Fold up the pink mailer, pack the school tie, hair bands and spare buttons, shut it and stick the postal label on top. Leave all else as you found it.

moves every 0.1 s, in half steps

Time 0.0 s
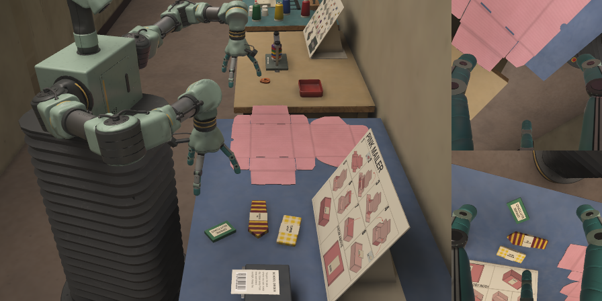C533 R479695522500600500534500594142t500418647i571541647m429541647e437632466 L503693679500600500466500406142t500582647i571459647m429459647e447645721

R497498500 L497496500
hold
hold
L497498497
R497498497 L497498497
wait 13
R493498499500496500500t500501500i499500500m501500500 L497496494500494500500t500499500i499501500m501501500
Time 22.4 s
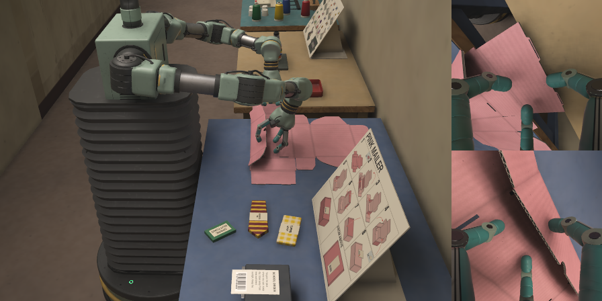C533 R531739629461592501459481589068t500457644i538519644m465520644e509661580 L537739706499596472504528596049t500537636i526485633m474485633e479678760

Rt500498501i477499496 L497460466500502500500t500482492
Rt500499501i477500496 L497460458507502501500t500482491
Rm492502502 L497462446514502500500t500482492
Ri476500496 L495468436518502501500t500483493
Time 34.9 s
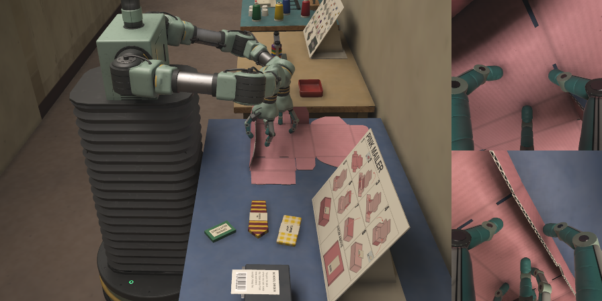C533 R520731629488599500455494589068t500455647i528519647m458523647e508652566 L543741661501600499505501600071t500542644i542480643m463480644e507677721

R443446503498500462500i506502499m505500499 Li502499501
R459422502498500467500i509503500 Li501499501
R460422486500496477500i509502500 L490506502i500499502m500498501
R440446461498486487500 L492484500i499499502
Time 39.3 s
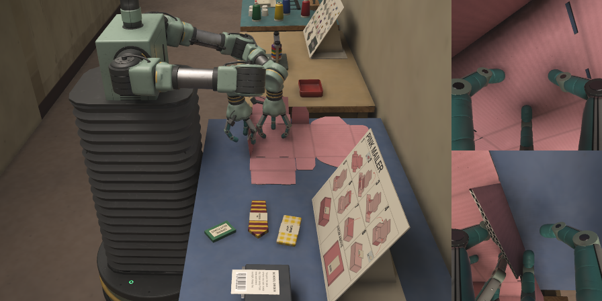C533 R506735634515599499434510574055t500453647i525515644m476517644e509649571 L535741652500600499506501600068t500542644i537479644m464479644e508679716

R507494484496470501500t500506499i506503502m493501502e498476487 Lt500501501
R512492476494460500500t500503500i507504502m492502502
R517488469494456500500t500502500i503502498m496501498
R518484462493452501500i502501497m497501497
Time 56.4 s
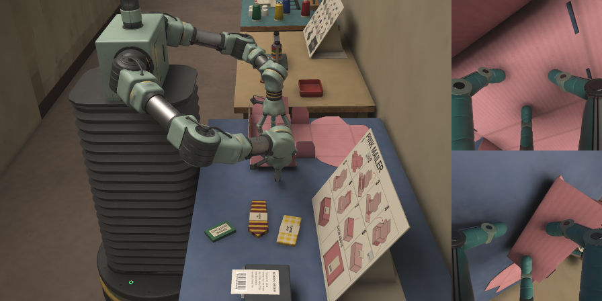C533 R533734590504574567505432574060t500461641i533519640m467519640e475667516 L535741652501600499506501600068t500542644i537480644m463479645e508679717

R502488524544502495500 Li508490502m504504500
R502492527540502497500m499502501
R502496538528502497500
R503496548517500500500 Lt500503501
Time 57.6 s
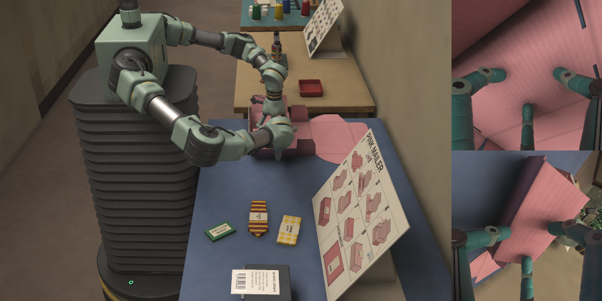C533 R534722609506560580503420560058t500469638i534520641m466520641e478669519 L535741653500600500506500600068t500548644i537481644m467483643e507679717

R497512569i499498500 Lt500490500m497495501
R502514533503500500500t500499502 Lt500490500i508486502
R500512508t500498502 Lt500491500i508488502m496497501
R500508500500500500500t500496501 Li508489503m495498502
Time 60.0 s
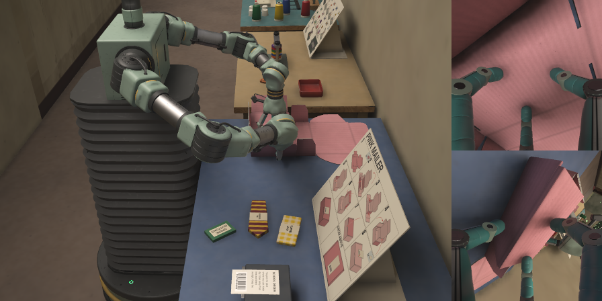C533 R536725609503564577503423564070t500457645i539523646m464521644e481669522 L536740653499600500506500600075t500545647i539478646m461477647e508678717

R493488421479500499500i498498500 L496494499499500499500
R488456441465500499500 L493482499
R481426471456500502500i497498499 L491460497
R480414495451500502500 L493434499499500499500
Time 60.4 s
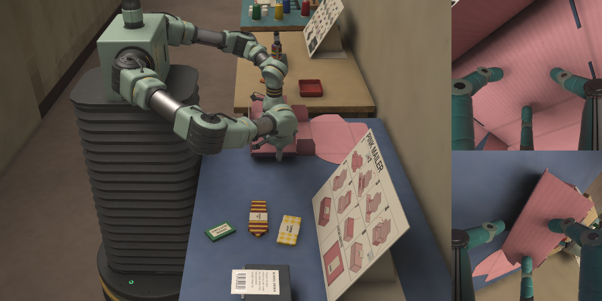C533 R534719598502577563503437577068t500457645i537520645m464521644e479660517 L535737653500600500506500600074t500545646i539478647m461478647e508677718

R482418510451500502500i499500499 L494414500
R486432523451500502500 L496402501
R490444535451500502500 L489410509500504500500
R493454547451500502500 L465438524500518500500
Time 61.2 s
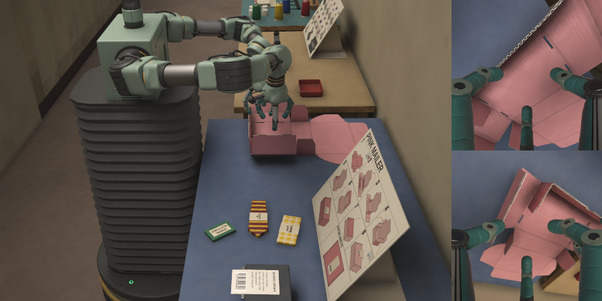C533 R532703612500599512504488599068t500457645i536520645m464521644e497630542 L522720662503600499529500596074t500545646i539478647m461478647e507664729

R500490623469500500500 L417494559503544497500
R501508633482500502500 L417494559503544497500
R501534622492500500500 L417496559501544496500
R500572595 L417498562501544496500
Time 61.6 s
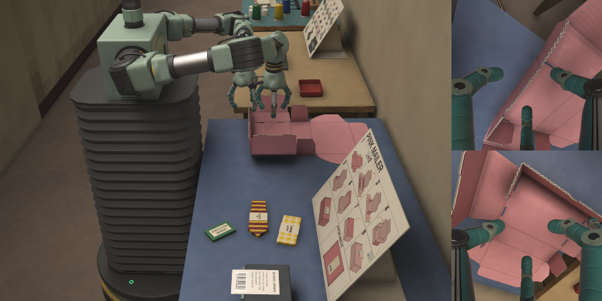C533 R532705633499600500504500600068t500457645i536520645m464521644e506627568 L509719672505600499553498585074t500545646i539478647m461478647e502663740

R498604559e523570568 L423508565501540496500
R497626528e517584539 L439534569503530497500
R497634509 L458566560503518500500
R497636500 L478596540
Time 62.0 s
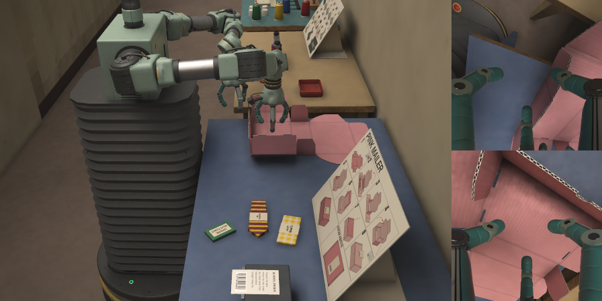C533 R532726639499600500504500600068t500457645i536520645m464521644e509639577 L500726683507600499566496575074t500545646i539478647m461478647e493664752

R499624499 L490598518
R497592497 L496570504
R499558499
R497534497
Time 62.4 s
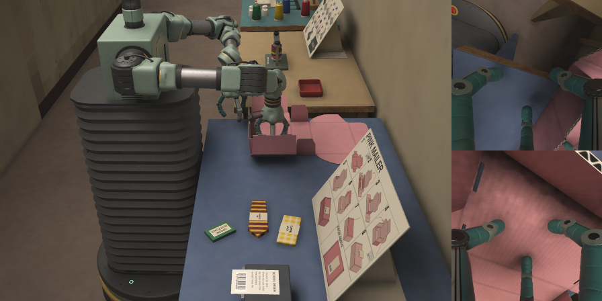C533 R532741639500600501504499600068t500457645i536520645m464521644e510652579 L499737685506600500567496575074t500545646i539478647m461478647e489671754

R497524497
R497524497t500501500i500501500 L499498499
hold
hold
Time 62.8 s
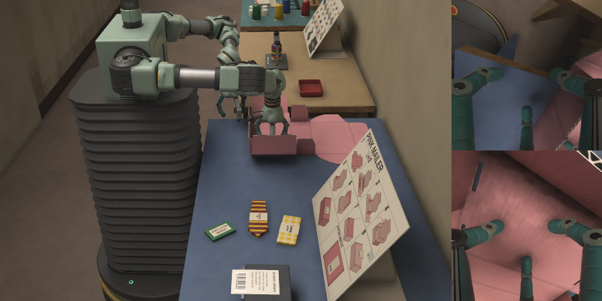C533 R532741639500600500504500600068t500457644i536520643m464521643e510652580 L499737684507600500566496575074t500545646i539478647m461478647e489671754

hold
Ri500502501
Rt500502501m500501502
Ri500502502
hold
Rt500503501i500503502 L500496497
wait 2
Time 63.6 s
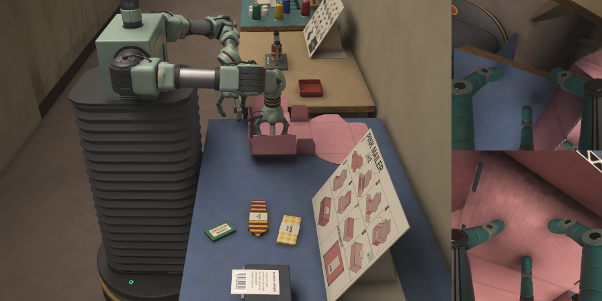C533 R532741639500600500504500600068t500457644i536520644m464521644e510652580 L499737684507600500566496575074t500545646i539478647m461478647e489671754

Rt500503500
hold
Ri500503502
L501498499500502497500
Ri500504502m499501502 L516502504500504486500
L534506514501506473500
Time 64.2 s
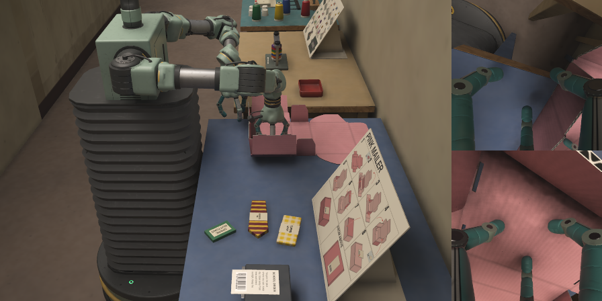C533 R532741639500600501504499600068t500457644i536520644m464521644e510652579 L500737684511599499567493574074t500545646i539478647m461478647e489671754

Rt500504500 L544508518503516472500
L543506516504530479500
L538502512507542490500
L535496507510546496500
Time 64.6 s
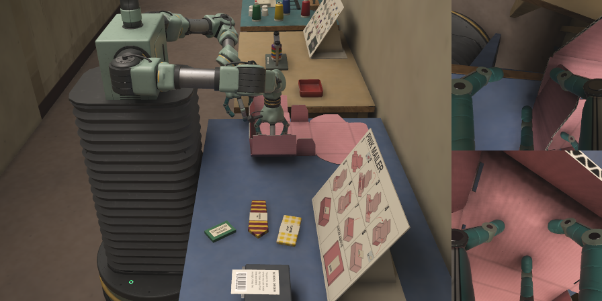C533 R532741639500600501504499600068t500457644i536520644m464521644e510652579 L507738687522598499577483561074t500545646i539478647m461478647e487670756

L533492498511548500500
Ri501505502 L530488490511548503500e523470488
L525484480509546506500e529466478
Rm498501501 L524482473509544508500e535468470
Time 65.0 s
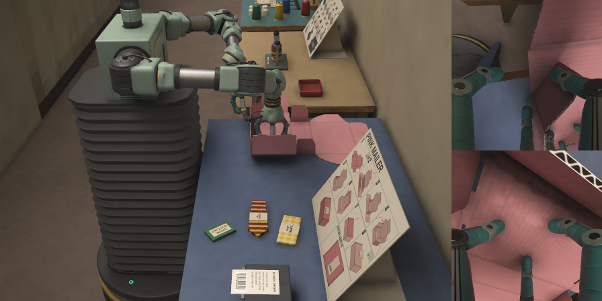C533 R533741639500600501504499600068t500458644i536520644m464521644e510652579 L512737686520598499591482537074t500545646i539478647m461478647e490666755

Rt500504500 L518484467507538510500
L512488462506532511500
L507494459506528508500
Ri501505502 L507496456506524506500
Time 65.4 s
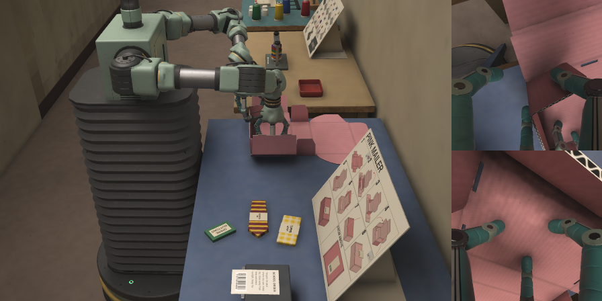C533 R533741639500600501504499600068t500458644i536521644m464521644e510652579 L514735680515599499597486518075t500545646i539478647m461478647e496662749

L501498448503508503500
L497498441499486501500
L488498432494466500500
L481498434494456500500
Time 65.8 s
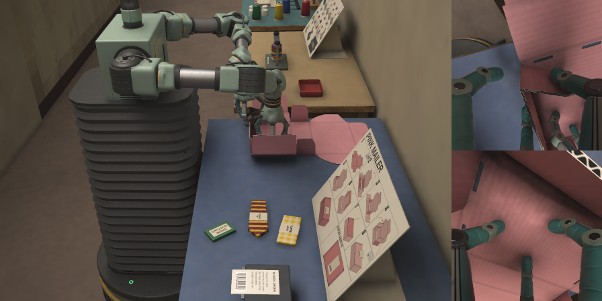C533 R532741639500600501504499600068t500458644i536521644m464521644e510652579 L513735670514599500596487526075t500545646i539478647m461478647e502664740

L475498439493452499500t500499501
Ri501506501m497500501 L473498451493452499500
L476498462492452500500
L480498469493454501500
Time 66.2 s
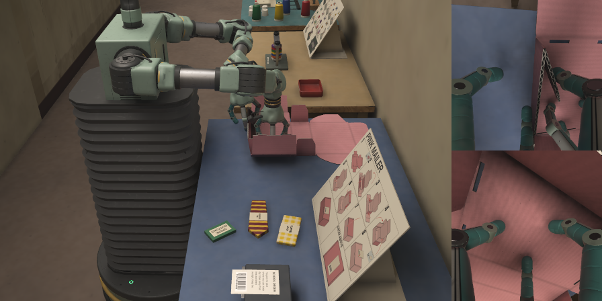C533 R532741639500600501504499600068t500458644i536521644m464522644e510652579 L509735662514599499585488552075t500546647i539478647m461478647e505669732

Ri501505502 L487498476493456501500
L491498480494460500500t500498499
L497498489497472500500
hold
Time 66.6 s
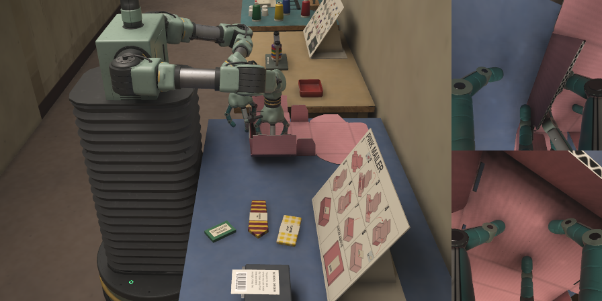C533 R532741639500600501504499600068t500458644i536521644m464521644e510652579 L508735659514599499572490569075t500549647i539478647m465477647e505673729

Lt500498499m497502500
Rm497499502 Lt500495499i495503499m502504499
Lt500490498i489506498m507507498
Lt500486498i485508497m511510497
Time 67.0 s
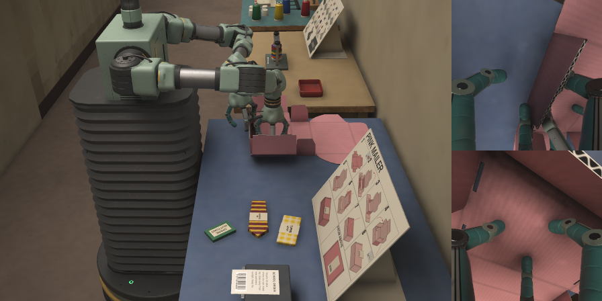C533 R532741639500600501504499600068t500458644i536521644m464521644e510652579 L508735659514599499572490569066t500549647i532481645m470479645e505673729

Lt500487498i490505498m508508498
Lt500490499i498501500m501504500
L500496503501508501500t500493499i504498501m494501501
L503496508503522500500t500496500i507496502m492499502
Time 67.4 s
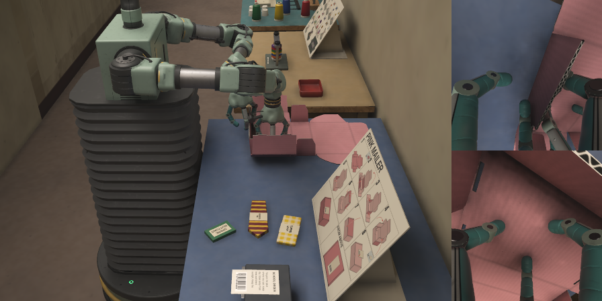C533 R532741639500600501504499600068t500458644i536521644m464521644e510652579 L508735659514599499574490567057t500547647i528483645m475483644e505673729

L510492515506534500500t500497500i507496502m491498502
Ri502506502 L516490524506542500500t500499500i506497501m493497501
L522484532507546501500t500499500i502499499m497499498
L522480538507546501500i501499499m498500498
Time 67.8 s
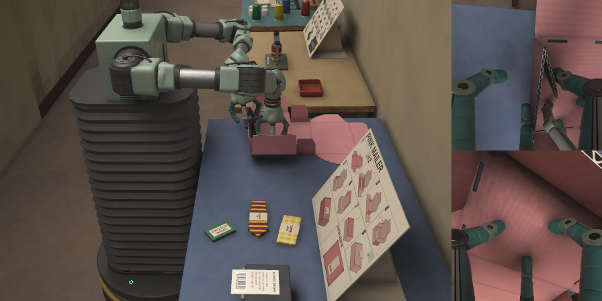C533 R532741639500600501504499600068t500458644i536521644m464521644e510652579 L510733663514599499588488547065t500545647i534480646m468480645e505669732

L522470544508546500500i501499499
Rm496499501 L520462548506546500500m499500499
L519448549i503499501m498500501
L516438544500510500500m496499503
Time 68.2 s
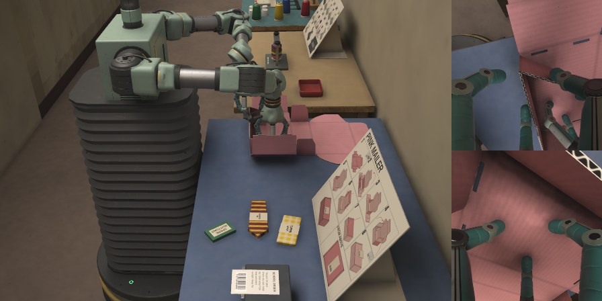C533 R532741639500600501504499600068t500458644i536521644m464521644e510652579 L514726671514599499596487525068t500544647i536479646m465479645e503661740

L512448531500496500500i503499501
L506468517t500501500i502498501m497499501
Lm498500500
Li501499500
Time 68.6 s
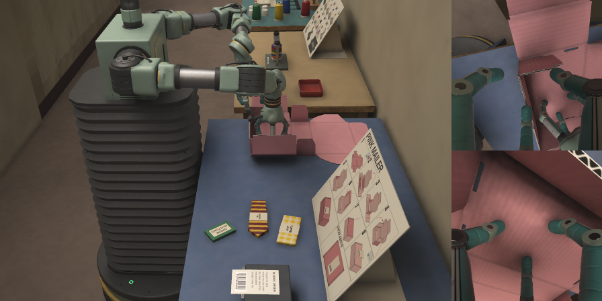C533 R532741639500600501504499600068t500458644i536521644m464521644e510652579 L515721674514599499595487528073t500545647i538477647m461478647e501656744

hold
hold
hold
L520498500497486503500t500497498i497502497m502501498
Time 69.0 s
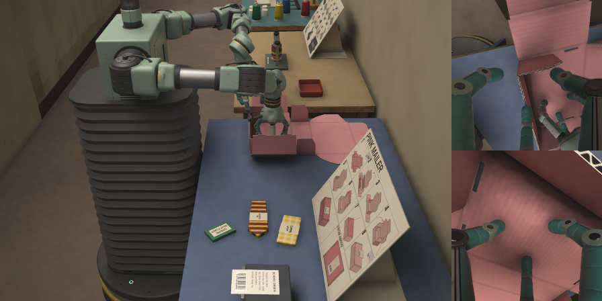C533 R532741639500600501504499600068t500458644i536521644m464521644e510652579 L515721674514599499595487528074t500545647i538477646m461478646e501656744

L537498502497472506500t500492492i490506487m509505488
R497524497 L552496504496460510500t500489489i489506487m511506487e504502493
Ri503506502 L557496505496456510500t500489489i491506491m510506490e506500491
L557496505494454511500t500491493i497502496m503502495
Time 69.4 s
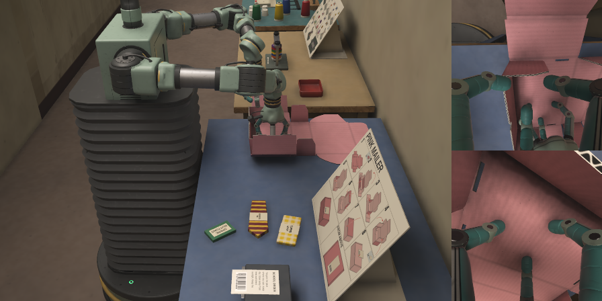C533 R532741639500600501504499600068t500458644i536521644m464521644e510652579 L523721675509600500587493548046t500532634i526485633m473485634e501656743

L557496505494454509500t500494497i497502499m503502499
L557498505496456510500i497502499m503502499
L557496505496456510500t500499502i497502499m503502499
L557496505496456510500t500500501i489506495m511506495
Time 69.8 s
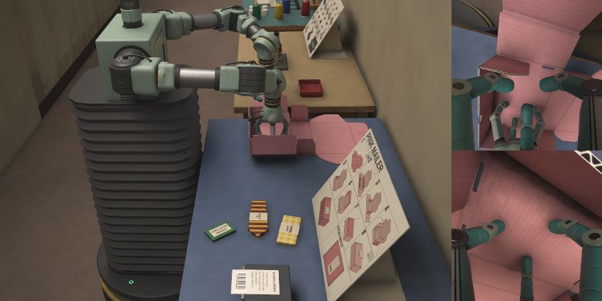C533 R532741639500600501504499600068t500458644i536521644m464521644e510652579 L532720676503600498572499569038t500528634i523487632m476487632e502657741

L557496505494456509500t500499499i499500500m501500500
Rm496498502 L557496505494456509500
L557496505494456509500
L557496505494456511500m498499501
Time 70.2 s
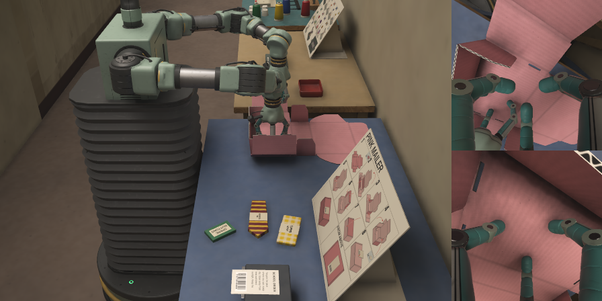C533 R532741639500600501504499600068t500458644i536521644m464521644e510652579 L542720677498600495552505585036t500526633i522487632m477487632e504659738

Ri503507502 L557498505494456511500
L557498505494456511500
L557498505496456510500
L558498506496456510500
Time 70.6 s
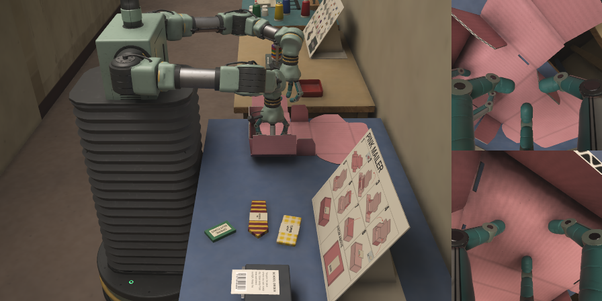C533 R532741639500600501504499600068t500458644i536521644m464521644e510652579 L551720677493599491528511595037t500526632i522487632m477487632e506660734

L562500505494456509500
L576510505496462507500
Rm495498501 L582522502497468506500
Ri504507502 L564546501499480504500
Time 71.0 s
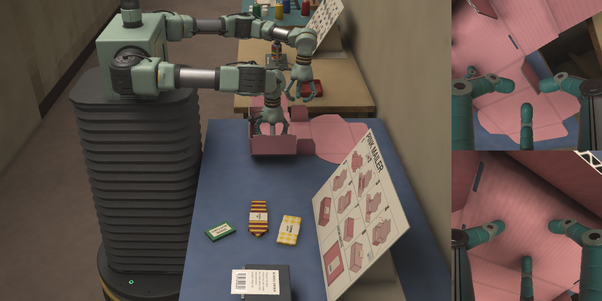C533 R532741639500600501504499600068t500458644i536521644m464521644e510652579 L563722678490599486506514599037t500526632i522487632m477487632e509660726

L534562500
L511564500
L500552500
L500530500
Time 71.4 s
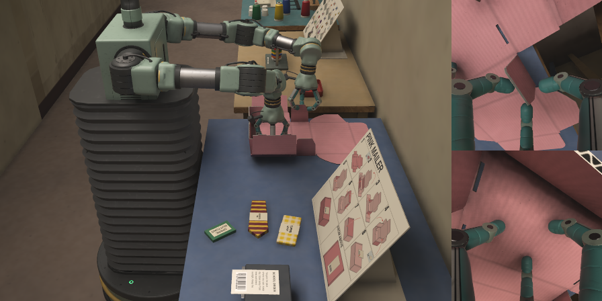C533 R532741639500600501504499600068t500458644i536521644m464521644e510652579 L566732678490599486504514599037t500526632i522487632m477487632e510665720

hold
L500504500
hold
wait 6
Lt500495500i496502500m504502500
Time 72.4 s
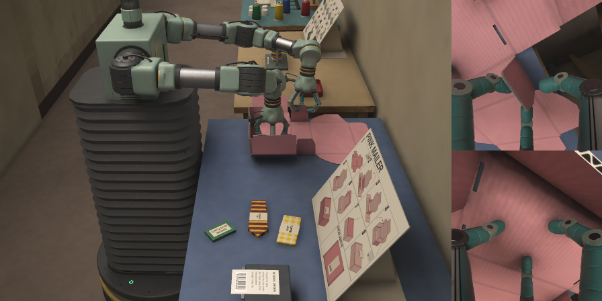C533 R532741639500600501504499600068t500458644i536521644m464521644e510652579 L566733678491599486504514599037t500526632i522487632m477487632e510667720

hold
Ri505507502 Lt500495500i496502500m504502500
Lt500497500i496503500m504503500
Lt500497500m504503500
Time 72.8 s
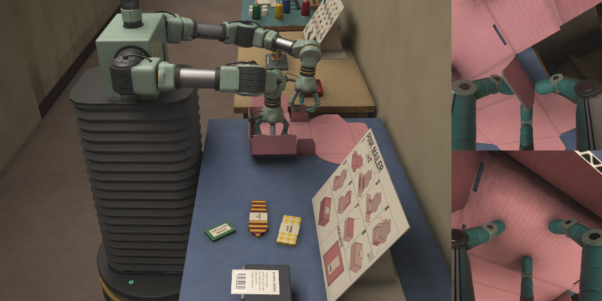C533 R532741639500600501504499600068t500458644i536521644m464521644e510652579 L566733678491599486504514599026t500521632i518489632m481489632e510667720

Lt500497500i496503500m504503500
Lt500497500i496502500m504502500
Lt500496500i496502500m504502500
Lt500496500i496502500m504502500
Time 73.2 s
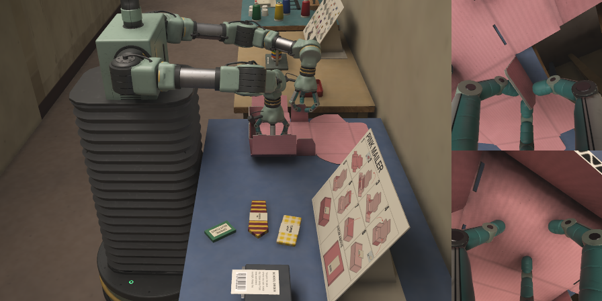C533 R532741639500600501504499600068t500458644i536521644m464521644e510652579 L566733678491599486504514599016t500517633i514492632m486492633e510667720

Lt500496500i496502500m504502500
Rt500504500m495497502 Lt500496500i496502500m504502500
Lt500496500i496502500m504503500
Lt500495500i496503500m504503500
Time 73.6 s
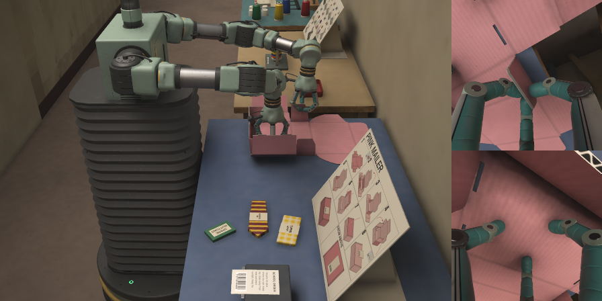C533 R532741639500600501504499600068t500458644i536521644m464521644e510652579 L566733678491599486504514599006t500512633i509494632m491494633e510667720

Lt500501500i496503500m505503500
Li501500500
Lt500495497i496503496m504503496
Rm494497501 Lt500488492i488507489m512507488
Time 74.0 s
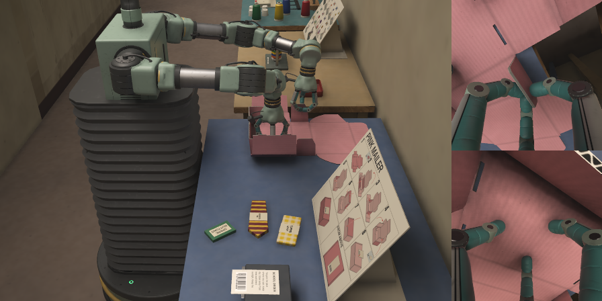C533 R532741639500600501504499600068t500458644i536521644m464521644e510652579 L566733678491599486504514599003t500512633i508496633m494496633e510667720

Lt500483487i481511481m518511480
L496496501500500497500t500483487i480512480m519512479
L490492502503502494500
L482486502504502490500
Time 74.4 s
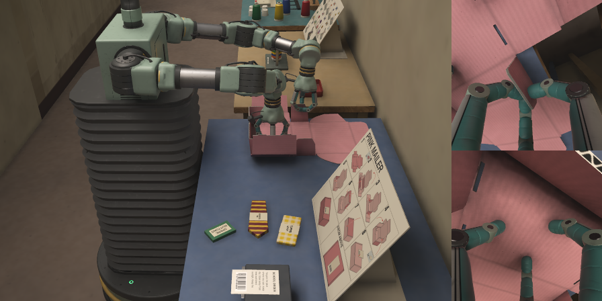C533 R533741639500600501504499600068t500458644i536521644m463521644e510652579 L566733678492599486504514599001t500509632i506495631m495495632e510667721

L470480499507504484500
Ri505507502 L459478499507504479500m519513480
L449478498507504476500
L442484499508502474500t500484487
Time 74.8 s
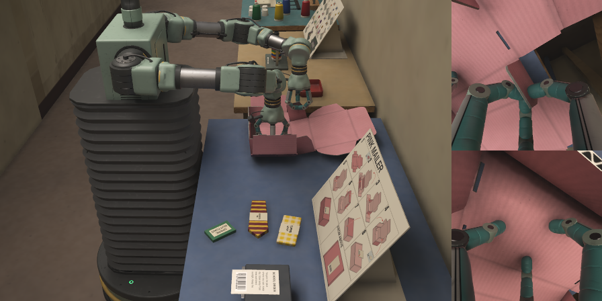C533 R532741639500600501503499600068t500459644i538521644m463521644e510652579 L561730678503599490508510599000t500509632i505495632m494495632e506667730

Ri504506502 L438488498508500474500
Ri502506502 L436496496508498474500
Rt500501501 L436504494508498474500i482513480
Rt500500501i500505502m495498502 L436514494507496476500
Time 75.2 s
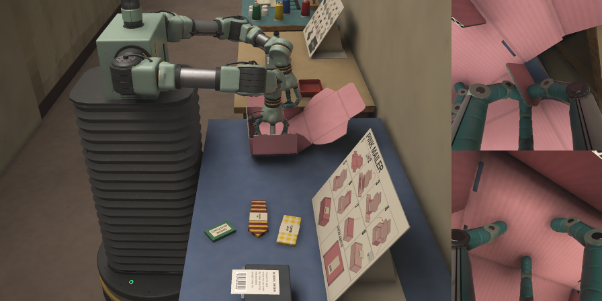C533 R532741639500600501503499600069t500461644i540522644m463520644e510652579 L552728678519598495508504600000t500510632i505495632m494495632e502667739

Ri499505502 L436526494507496476500
Rt500499500m496499501 L441534495503494477500
Ri498504501 L449542495501494479500
Rt500498500 L462542496501496484500t500484488
